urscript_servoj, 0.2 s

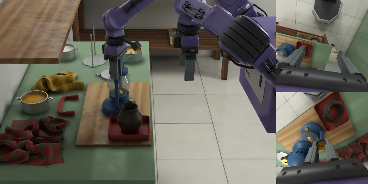R joints 142 11 10 88 1 -66 53, 561 -249 204, 0 0 -100, 41 91 0, 24. L joints 135 18 78 108 102 99 -128, 343 -18 332, 0 0 -100, 0 100 0, 94. Torso joints 732. Base. Camera 569 1257 972, -5 -87 -49, -100 6 0
servoj([2.4740, 0.1903, 0.1690, 1.5277, 0.0109, -1.1532, 0.9257]) # right
rq_move(191) # right
servoj([2.3597, 0.3197, 1.3667, 1.8809, 1.7761, 1.7271, -2.2401]) # left
rq_move(0) # left
set_torso([0.732])
set_base([0.000, 0.000, 0.0000])

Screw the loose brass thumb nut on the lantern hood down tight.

servoj([2.4883, 0.0740, 0.0612, 1.5279, 0.1889, -1.1281, 1.3935]) # right
rq_move(254) # right
servoj([2.3605, 0.3207, 1.3673, 1.8808, 1.7765, 1.7277, -2.2408]) # left
set_base([0.000, 0.000, -0.0002])
